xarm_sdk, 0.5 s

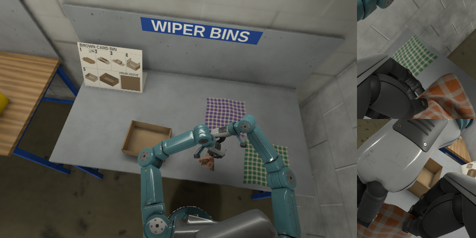R 518 57 1030, -18 0 -98, 0 100 1, 0, tips 16 35 125, 20 49 125, 4 49 126. L 451 50 1028, 0 6 -100, -3 100 6, 0, tips 16 -41 122, 21 -57 124, 4 -56 124. Base. Camera 141 211 1978, 44 6 -90, 22 -98 5
right.set_servo_cartesian([517.9, 56.7, 1029.5, 179.7, -10.1, -179.7])
right.set_gripper_position(0)
right.move_thumb(15.5, 34.9, 125.2)
right.move_index(20.4, 48.7, 125.1)
right.move_middle(4.0, 48.6, 125.8)
left.set_servo_cartesian([450.7, 50.3, 1028.1, 176.7, -0.2, -178.5])
left.set_gripper_position(4)
left.move_thumb(15.7, -41.2, 122.4)
left.move_index(21.1, -56.9, 124.3)
left.move_middle(3.9, -56.3, 124.0)
base.move(0.0, 0.0, 0.0)

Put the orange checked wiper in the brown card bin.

right.set_servo_cartesian([517.7, 55.8, 1030.9, 179.8, -9.9, -179.4])
right.move_thumb(17.4, 56.0, 117.4)
right.move_index(19.7, 37.3, 120.3)
right.move_middle(4.6, 41.5, 122.1)
left.set_servo_cartesian([450.2, 49.6, 1028.1, 176.7, -0.2, -178.5])
left.set_gripper_position(0)
left.move_thumb(16.8, -55.0, 116.9)
left.move_index(20.5, -46.6, 119.8)
left.move_middle(4.2, -51.7, 122.0)
base.move(0.0, 0.1, 0.0)
